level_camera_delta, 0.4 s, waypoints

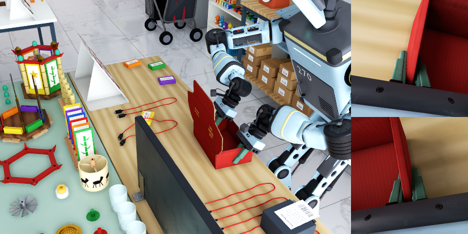R 164 961 1346, -53 83 -18, -33 -1 94, 10. L 236 957 1134, -55 81 -19, -34 -1 94, 11. Base. Camera 987, 1 56 83, 100 -1 0

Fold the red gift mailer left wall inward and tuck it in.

R501502498499499501499 L499526500500500499497 B500500500
